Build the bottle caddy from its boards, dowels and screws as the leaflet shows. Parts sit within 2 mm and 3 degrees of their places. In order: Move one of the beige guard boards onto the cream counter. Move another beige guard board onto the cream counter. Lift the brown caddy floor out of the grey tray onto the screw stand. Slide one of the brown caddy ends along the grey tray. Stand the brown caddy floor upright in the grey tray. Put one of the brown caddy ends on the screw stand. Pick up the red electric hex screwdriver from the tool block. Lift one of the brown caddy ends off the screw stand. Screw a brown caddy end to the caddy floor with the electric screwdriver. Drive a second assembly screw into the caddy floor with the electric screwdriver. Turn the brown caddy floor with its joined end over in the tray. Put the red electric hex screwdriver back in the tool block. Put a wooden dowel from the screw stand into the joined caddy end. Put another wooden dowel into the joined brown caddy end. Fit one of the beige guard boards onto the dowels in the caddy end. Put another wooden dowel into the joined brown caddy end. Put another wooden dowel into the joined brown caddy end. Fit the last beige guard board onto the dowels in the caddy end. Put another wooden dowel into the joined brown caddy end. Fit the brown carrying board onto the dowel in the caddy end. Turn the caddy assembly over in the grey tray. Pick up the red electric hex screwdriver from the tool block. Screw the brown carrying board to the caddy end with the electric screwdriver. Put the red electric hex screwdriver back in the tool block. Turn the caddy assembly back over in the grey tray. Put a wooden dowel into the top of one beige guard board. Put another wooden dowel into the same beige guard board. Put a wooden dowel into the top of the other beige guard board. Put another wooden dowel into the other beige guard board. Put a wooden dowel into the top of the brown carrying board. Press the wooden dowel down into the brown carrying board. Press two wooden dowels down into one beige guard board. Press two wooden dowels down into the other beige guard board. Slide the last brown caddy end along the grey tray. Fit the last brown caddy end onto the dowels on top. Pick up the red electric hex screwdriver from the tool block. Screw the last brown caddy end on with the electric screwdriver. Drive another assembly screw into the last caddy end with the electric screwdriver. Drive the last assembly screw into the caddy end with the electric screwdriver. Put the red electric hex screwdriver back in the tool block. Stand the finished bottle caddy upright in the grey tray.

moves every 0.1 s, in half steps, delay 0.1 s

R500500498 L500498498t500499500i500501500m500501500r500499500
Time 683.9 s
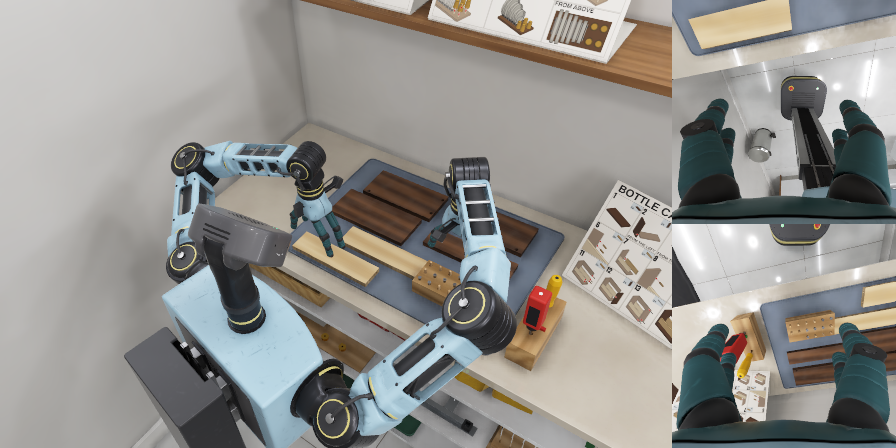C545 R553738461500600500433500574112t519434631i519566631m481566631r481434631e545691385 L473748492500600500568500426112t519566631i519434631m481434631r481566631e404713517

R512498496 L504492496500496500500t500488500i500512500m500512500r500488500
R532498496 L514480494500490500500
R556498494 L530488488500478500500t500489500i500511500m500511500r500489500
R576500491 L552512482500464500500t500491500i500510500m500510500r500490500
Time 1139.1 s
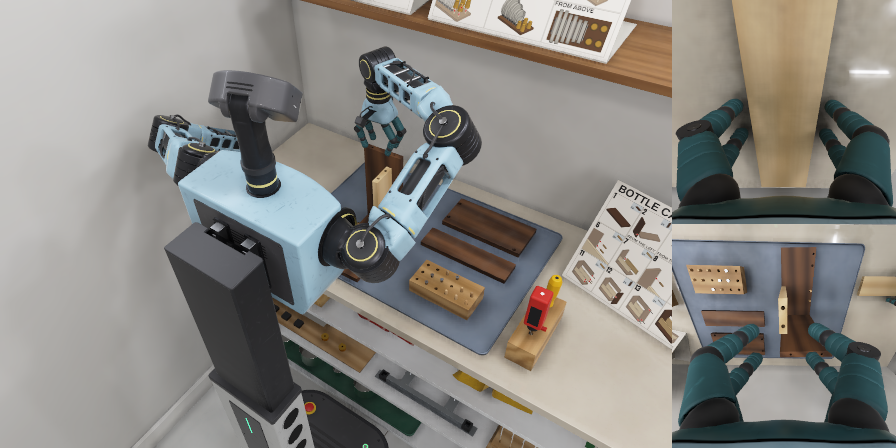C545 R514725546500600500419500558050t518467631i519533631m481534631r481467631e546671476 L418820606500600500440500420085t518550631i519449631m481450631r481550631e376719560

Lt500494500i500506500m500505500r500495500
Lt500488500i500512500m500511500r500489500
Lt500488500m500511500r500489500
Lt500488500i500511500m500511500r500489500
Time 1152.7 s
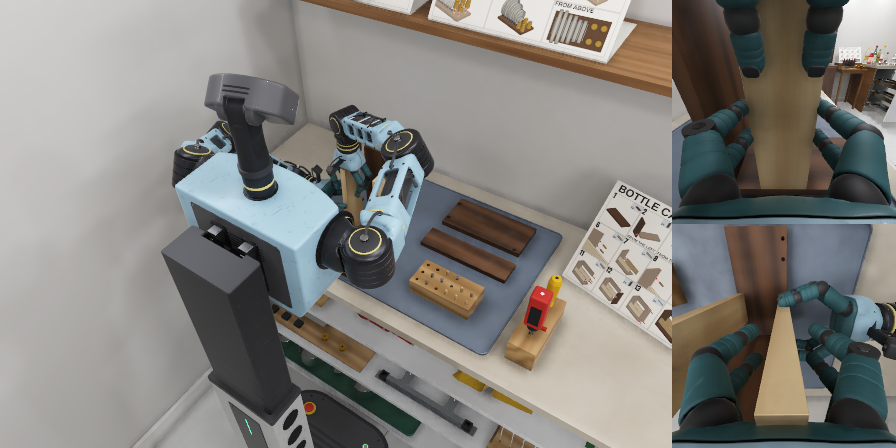C545 R493772560500600500419500559050t518467631i519533631m481534631r481467631e528697496 L492789561582499442442502418062t519538630i519459631m481460631r481538631e409731565

hold
hold
hold
hold
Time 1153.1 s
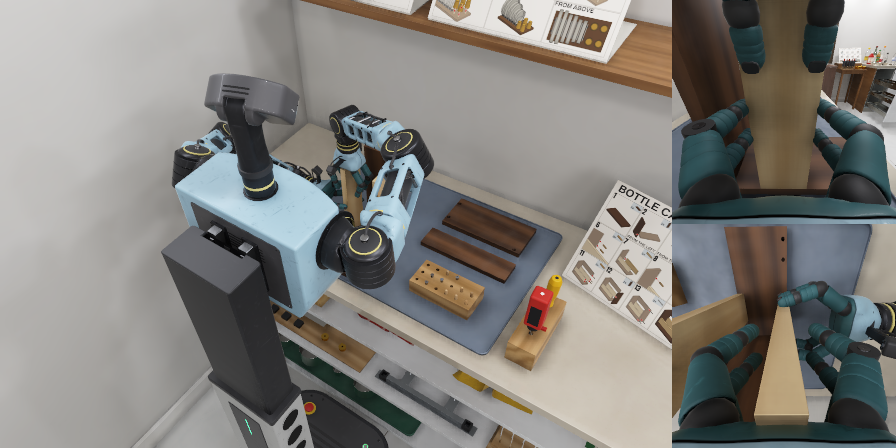C545 R493772560500600500419500559050t518467631i519533631m481534631r481467631e528697496 L492790561582499442442502418062t520538630i519459631m481460631r481538631e410732565

R504516502 L500514500500500504500
R504494502 L500500498500500500500t499470492i500547484m500546484r500455484
R504466502e504470494 L500498498t500489499i500517498m500517498r500484498
R502436500 Lt500501500i500499500m500499500r500501500
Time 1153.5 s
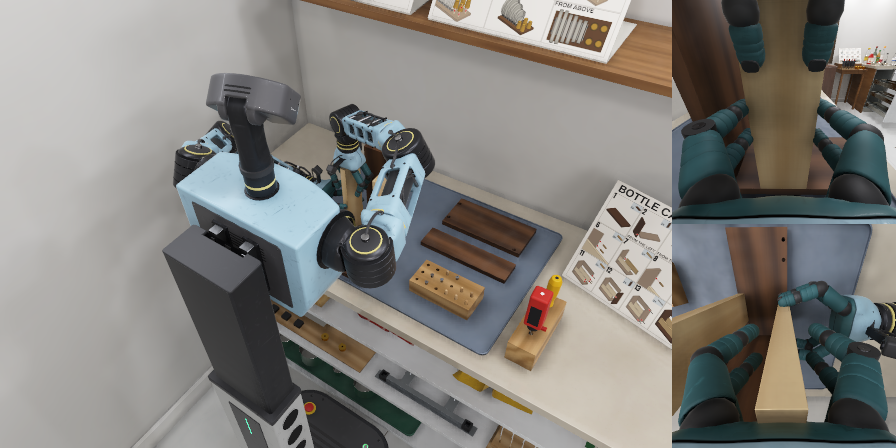C545 R493771560500600499419500558050t518467631i519533631m481534631r481467631e528697496 L492789561582498442442501418063t519538630i519459631m481460631r481539631e409731565

R500408496 Lt500503500i500497500m500497500r500503500
R498398492 Lt500504500i500495500m500495500r500504500
R500396494 Lt500512500i500488500m500488500r500511500
R500400496e494456490 Li500488500m500488500
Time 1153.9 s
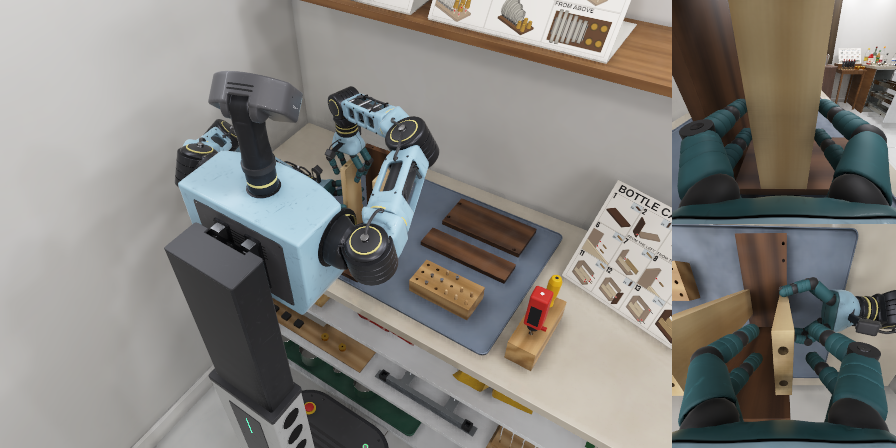C545 R494759561500600500419500558050t518467631i519533631m481534631r481467631e529689494 L492789561582498442442502418069t519542630i519456631m481457631r481542631e408730565

R500410496e490460492 Lt499507501i500494500m500494500r500507500
R500426496e490468492 L498500498i500500499m500499500r500502500
R500452494 L490500502i500502500m500502500
L482500508t500499500
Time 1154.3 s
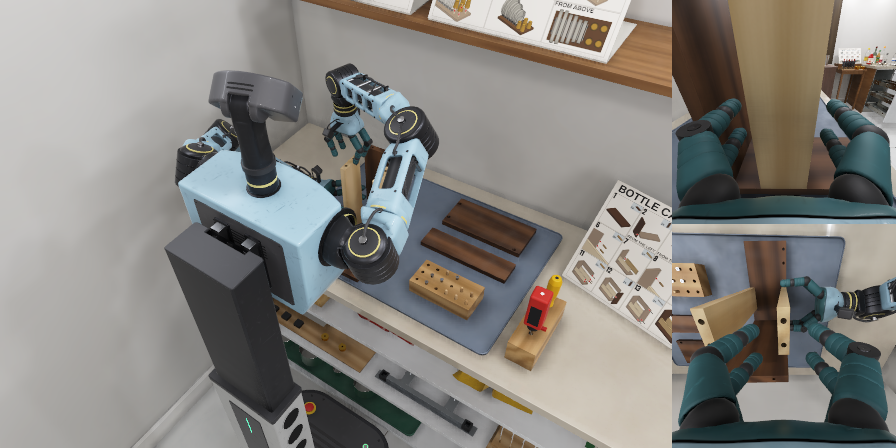C545 R494741561500600500419500558050t518467631i519533631m481534631r481467631e528681492 L492789561582498442442502418088t519552631i519448631m481448631r481551631e408730565

R502492496 L470500518
L460500526e494496500
L454500528
L456500526
